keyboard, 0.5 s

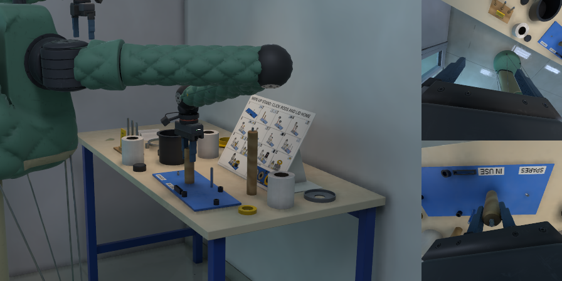R -72 591 2136, 0 100 0, -58 0 82, 33. L -484 212 2505, 0 100 0, 63 0 -78, 110. Base. Camera 697, 0 24 97, 100 0 0

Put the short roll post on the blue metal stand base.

R> d1 r1 e41 x33
